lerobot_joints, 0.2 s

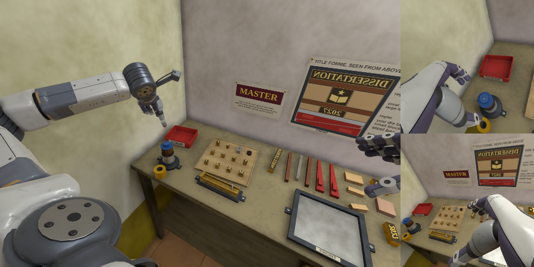R joints 72 38 -42 124 -105 73 -100, 459 -3 414, -13 73 -67, 97 23 6, 96, tips 15 -12 123, 21 106 124, 4 106 125, -13 107 122, -28 104 102. L joints 61 102 -54 115 -118 78 -92, 437 566 279, 20 -8 -98, -42 -91 -1, 67, tips 15 -6 125, 23 -88 125, 6 -88 125, -10 -40 66, -21 -39 60. Torso joints 693. Camera 114 60 628, 59 55 -59, 68 -73 0
{"right_j1.pos": 71.7, "right_j2.pos": 37.9, "right_j3.pos": -41.7, "right_j4.pos": 124.3, "right_j5.pos": -105.4, "right_j6.pos": 72.8, "right_j7.pos": -99.8, "right_grip.pos": 100, "right_thumb_x.pos": 14.9, "right_thumb_y.pos": -12.0, "right_thumb_z.pos": 123.1, "right_index_x.pos": 21.1, "right_index_y.pos": 105.6, "right_index_z.pos": 124.2, "right_middle_x.pos": 3.9, "right_middle_y.pos": 106.3, "right_middle_z.pos": 125.3, "right_ring_x.pos": -12.5, "right_ring_y.pos": 106.7, "right_ring_z.pos": 121.6, "right_little_x.pos": -28.1, "right_little_y.pos": 104.4, "right_little_z.pos": 102.2, "left_j1.pos": 61.4, "left_j2.pos": 101.7, "left_j3.pos": -54.2, "left_j4.pos": 115.3, "left_j5.pos": -117.5, "left_j6.pos": 78.4, "left_j7.pos": -92.5, "left_grip.pos": 70, "left_thumb_x.pos": 14.9, "left_thumb_y.pos": -6.0, "left_thumb_z.pos": 124.5, "left_index_x.pos": 23.5, "left_index_y.pos": -88.2, "left_index_z.pos": 125.3, "left_middle_x.pos": 6.0, "left_middle_y.pos": -87.8, "left_middle_z.pos": 125.3, "left_ring_x.pos": -9.7, "left_ring_y.pos": -40.4, "left_ring_z.pos": 66.1, "left_little_x.pos": -21.3, "left_little_y.pos": -39.2, "left_little_z.pos": 59.6, "t1.pos": 693.4}

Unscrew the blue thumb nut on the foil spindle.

{"right_j1.pos": 71.6, "right_j2.pos": 37.9, "right_j3.pos": -41.7, "right_j4.pos": 124.3, "right_j5.pos": -105.3, "right_j6.pos": 72.8, "right_j7.pos": -99.8, "right_grip.pos": 100, "right_thumb_x.pos": 14.9, "right_thumb_y.pos": -12.0, "right_thumb_z.pos": 123.1, "right_index_x.pos": 21.1, "right_index_y.pos": 105.6, "right_index_z.pos": 124.2, "right_middle_x.pos": 3.9, "right_middle_y.pos": 106.3, "right_middle_z.pos": 125.3, "right_ring_x.pos": -12.6, "right_ring_y.pos": 106.7, "right_ring_z.pos": 121.6, "right_little_x.pos": -28.1, "right_little_y.pos": 104.3, "right_little_z.pos": 102.2, "left_j1.pos": 57.4, "left_j2.pos": 95.2, "left_j3.pos": -54.9, "left_j4.pos": 108.1, "left_j5.pos": -122.4, "left_j6.pos": 79.9, "left_j7.pos": -98.8, "left_grip.pos": 70, "left_thumb_x.pos": 15.1, "left_thumb_y.pos": -5.7, "left_thumb_z.pos": 124.5, "left_index_x.pos": 23.5, "left_index_y.pos": -88.4, "left_index_z.pos": 125.3, "left_middle_x.pos": 6.3, "left_middle_y.pos": -87.5, "left_middle_z.pos": 125.3, "left_ring_x.pos": -9.7, "left_ring_y.pos": -40.2, "left_ring_z.pos": 66.4, "left_little_x.pos": -20.9, "left_little_y.pos": -39.2, "left_little_z.pos": 59.0, "t1.pos": 693.4}
